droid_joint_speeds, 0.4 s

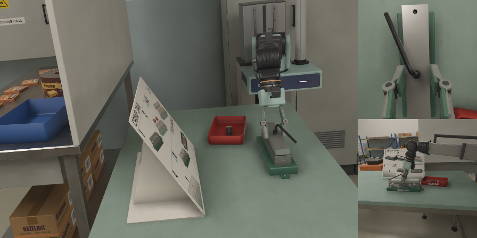R joints 13 97 156 155 4 -77 -12, 877 -168 80, 35 0 -94, -1 -100 0, 40. Torso joints 534. Base. Camera 2011 -414 557, -94 -3 -34, 0 100 -9

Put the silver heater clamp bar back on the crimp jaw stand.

[0.00, -0.01, 0.001, 0.001, 0.00, 0.01, 0.00, 0.46, 0.000, 0.000, 0.000, 0.000]
